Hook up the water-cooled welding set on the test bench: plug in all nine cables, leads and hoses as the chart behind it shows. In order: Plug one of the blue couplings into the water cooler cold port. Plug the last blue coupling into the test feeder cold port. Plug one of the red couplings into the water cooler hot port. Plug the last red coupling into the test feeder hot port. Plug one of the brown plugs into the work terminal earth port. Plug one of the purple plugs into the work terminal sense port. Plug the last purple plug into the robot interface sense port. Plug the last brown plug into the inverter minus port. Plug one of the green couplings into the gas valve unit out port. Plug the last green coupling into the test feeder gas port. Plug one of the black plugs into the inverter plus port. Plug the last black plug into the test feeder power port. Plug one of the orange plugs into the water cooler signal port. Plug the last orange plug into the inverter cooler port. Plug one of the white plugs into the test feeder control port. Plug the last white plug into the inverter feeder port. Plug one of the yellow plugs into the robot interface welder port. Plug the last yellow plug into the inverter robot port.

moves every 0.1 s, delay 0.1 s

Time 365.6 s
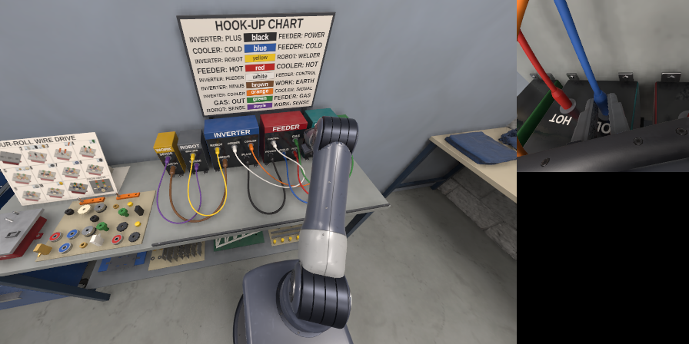C548 R583662434530582548411542484016e553566337 E492548

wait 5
R501498499
hold
hold
R500498502
R500498505
R499498508
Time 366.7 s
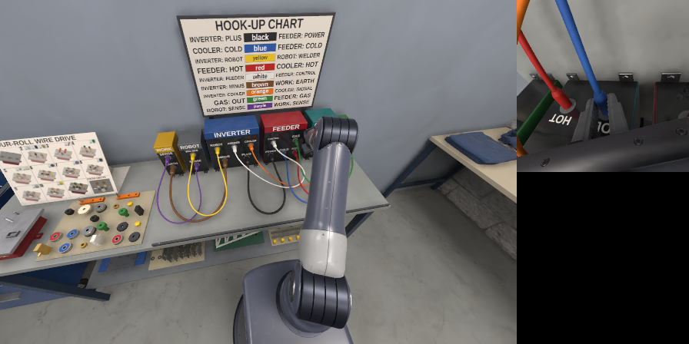C548 R583662434530583547411542483016e553566338 E492548

R499498510
R499498510
hold
hold
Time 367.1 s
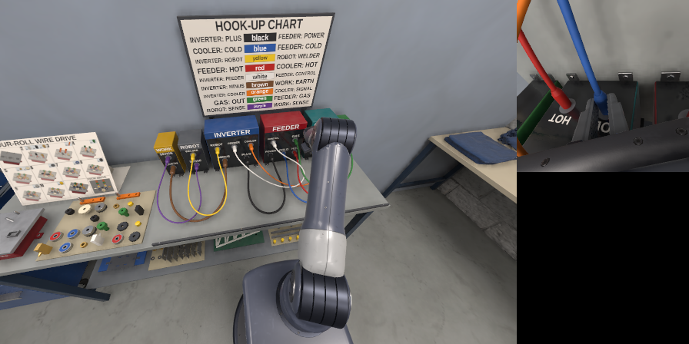C548 R583662435530584546411542483016e553567339 E492548

R501499503
R501499498
R501499497
hold
hold
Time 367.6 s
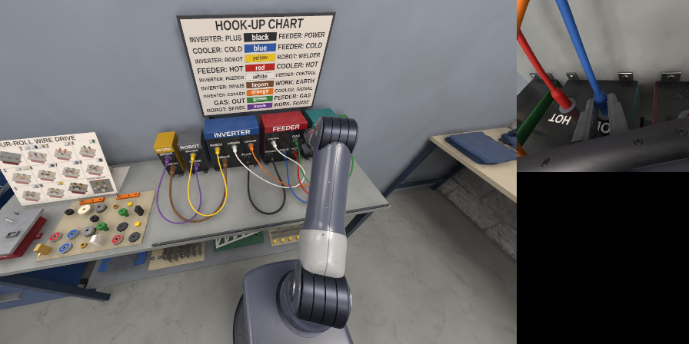C548 R583662434530582548411542484016e553566337 E492548

R501498498501500500510
R501498498501500500509
hold
hold
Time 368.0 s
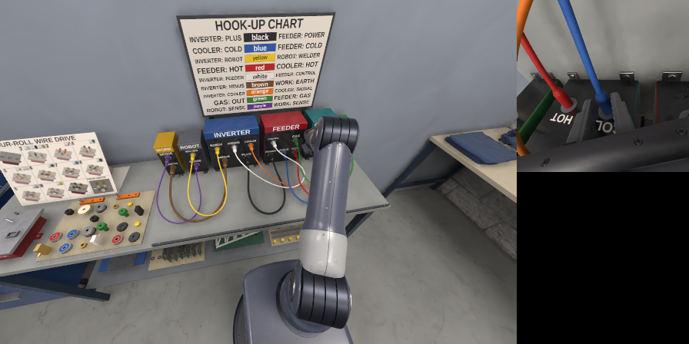C548 R583662434530582549411542484025e553566337 E492548

R496492494
R491477486
R488465479
R489463477
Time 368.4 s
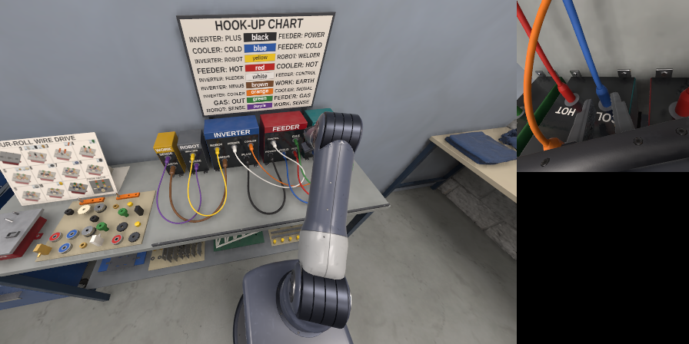C548 R581655430530582549411542484025e552561334 E492548

R494465479500500504500
R501470482500500510500
R508475484501500515500
R512477486502500517500
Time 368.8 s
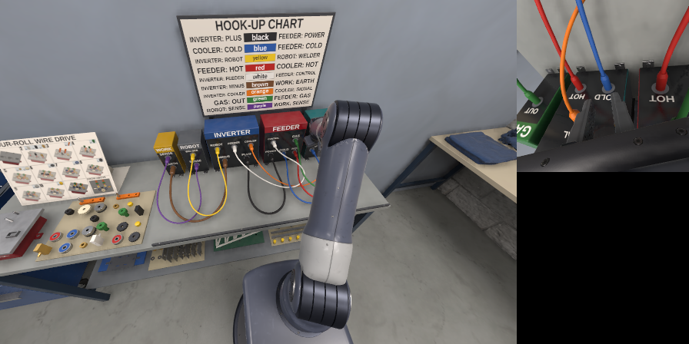C548 R579641422522584549407534484025e551549323 E492548

R515479487502500518500
R517481489502500518500
R519485491503500519503
R520489494503500519500
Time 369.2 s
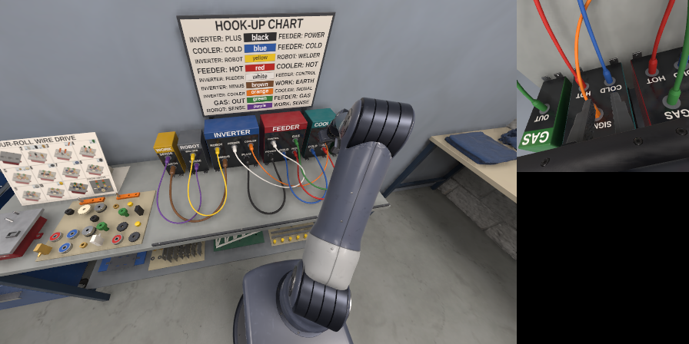C548 R586633417499585552402508485026e558545316 E492548

R522494496503500519500
R524497498503500518500
R526501500502500518500
R525505502502500519500
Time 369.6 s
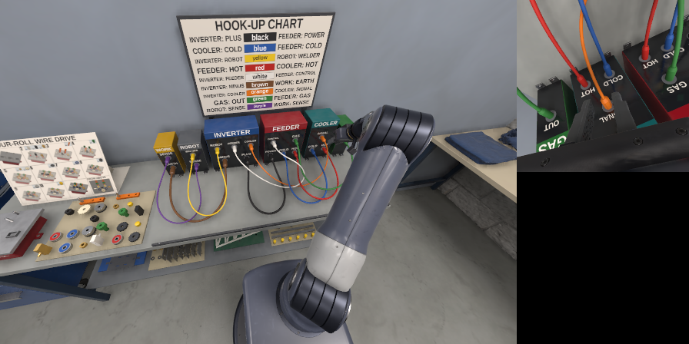C548 R596631415476580555403481484028e569549316 E492548

R523510505502500517500
R520516509502500514500
R514523515502500510500
R507530520
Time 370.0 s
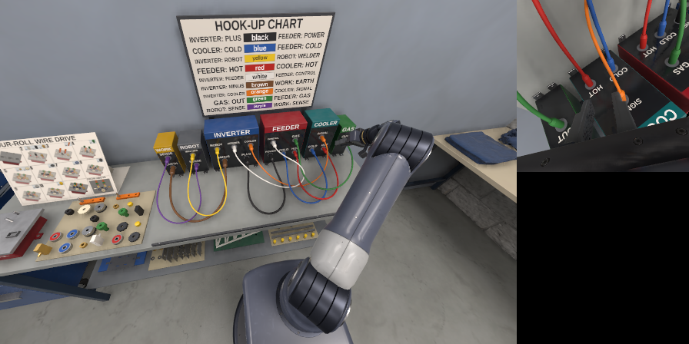C548 R605637419458571557410459484028e582562322 E492548

R501535523
R498536523
R498527517500501500500
R498511508
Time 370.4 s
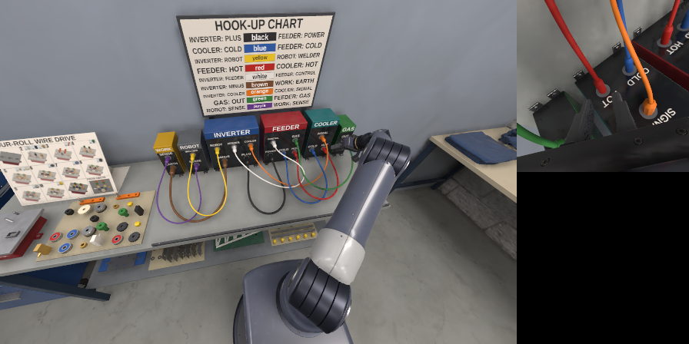C548 R606652429456570557411457483028e587578330 E492548

R499501501
hold
hold
R494508506
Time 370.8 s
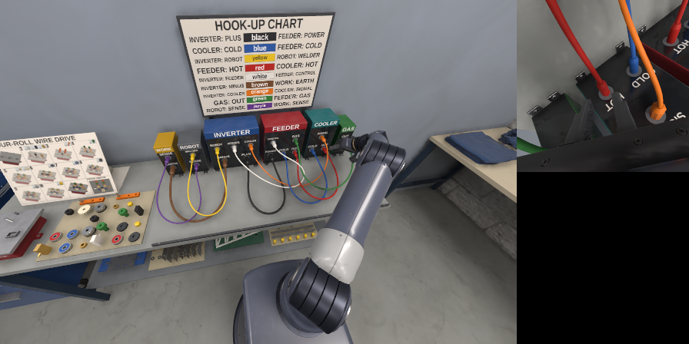C548 R606653430456569557411457484028e587581332 E492548

R488518514
R486521515
R489516512
R494508506
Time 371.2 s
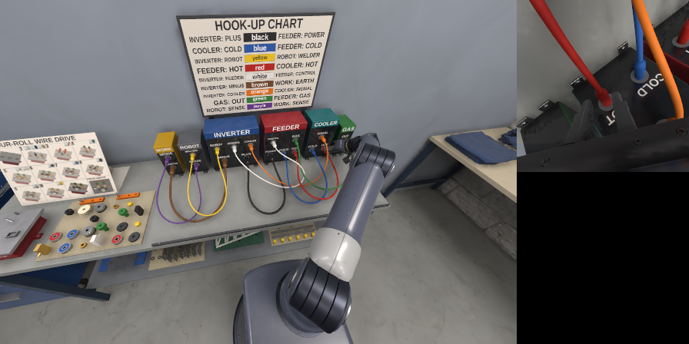C548 R601661435456570557411457484028e586587335 E492548

hold
R499498499
R499498499500500500472
hold
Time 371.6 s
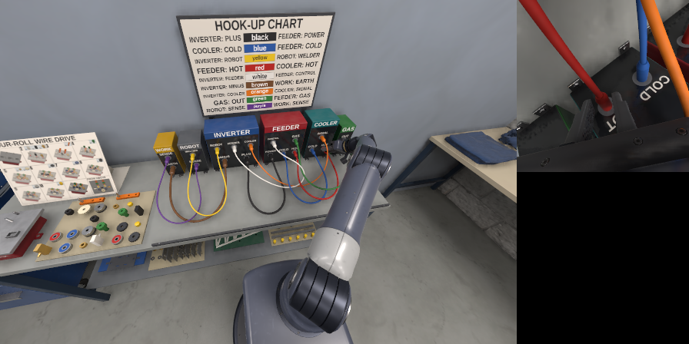C548 R600662437456569557411457484026e585589337 E492548

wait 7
R499500499
hold
hold
R499499502
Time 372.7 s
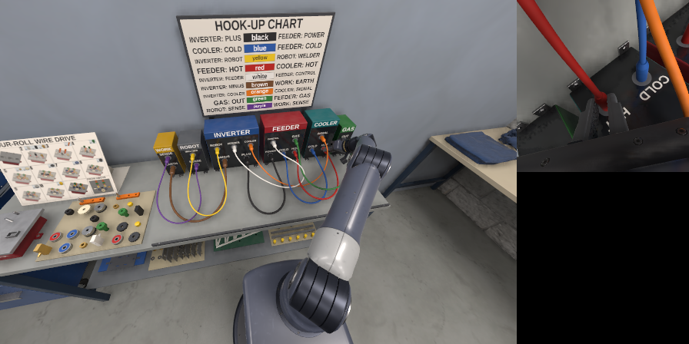C548 R600662437456569557411457484015e585589337 E492548

R499499506
R498499509
R498500510
R498500510
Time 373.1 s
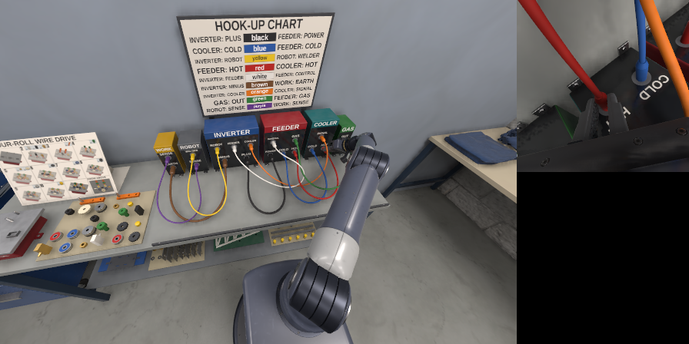C548 R600662438456570556411457484015e585591338 E492548

R498500510
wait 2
R499500504
R500499498
R501499497
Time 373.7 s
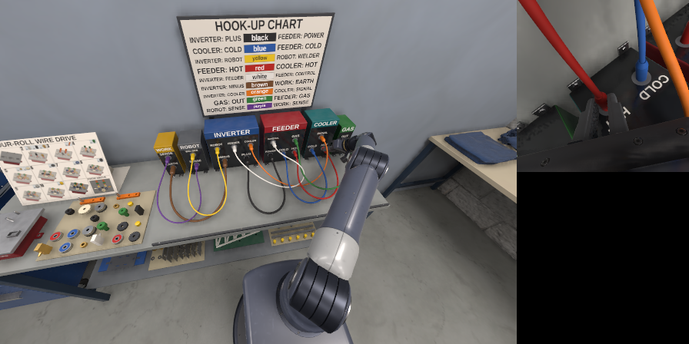C548 R600662438456570556411457484015e585591338 E492548

hold
hold
R500499498501500500510
R500499498501500500509
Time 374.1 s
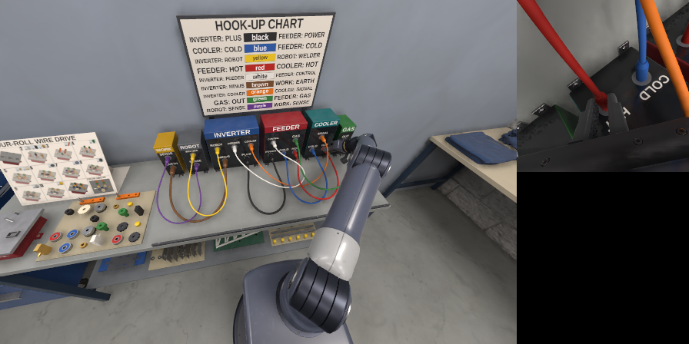C548 R601662437456569557411457484015e585589336 E492548

hold
hold
hold
hold
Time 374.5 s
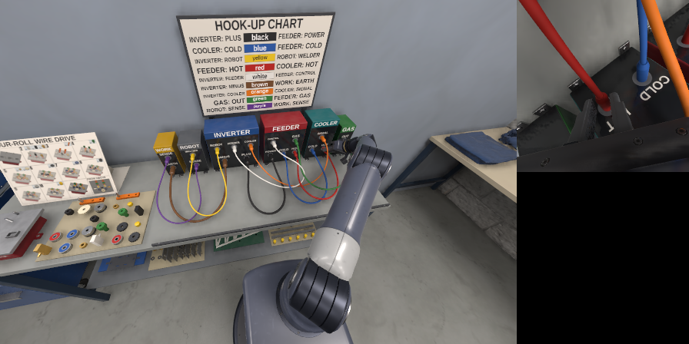C548 R601662436456569558411457484024e585589336 E492548

R504491493
R513477481
R518466473
R515463470
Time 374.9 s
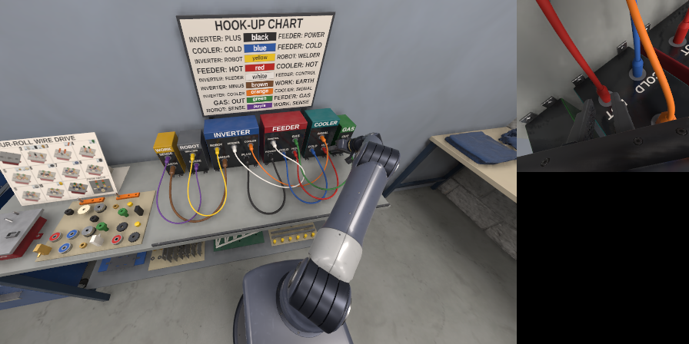C548 R605655431457569558411458484024e586584334 E492548

R503463470499499498500
R488461471498499495500
R474462473497499494500
R465466476497499495500
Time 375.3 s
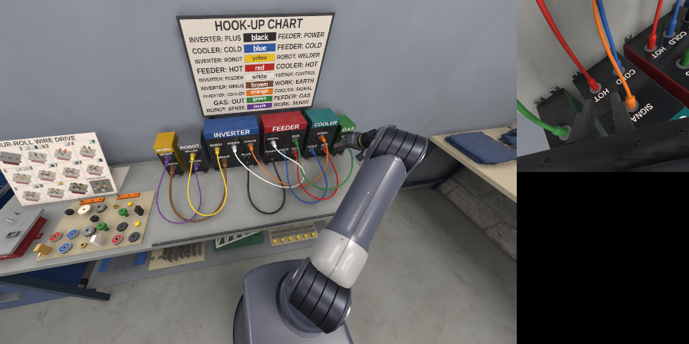C548 R604639419459572557409461484024e584566324 E492548

R458472481497499495503
R452480486497499494500
R448486490497499493500
R448491493497499491500
